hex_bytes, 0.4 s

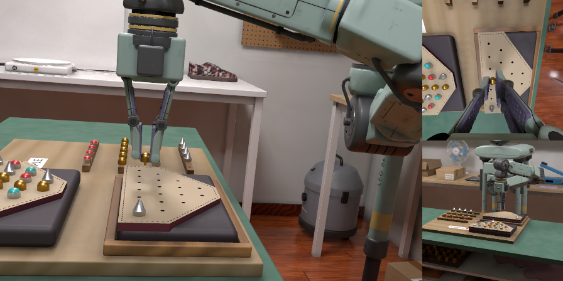R -75 149 615, 0 100 1, 99 0 11, 11. Camera 258, 2 21 98, 100 -9 0

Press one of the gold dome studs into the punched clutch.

53C7E0811800800800FFF
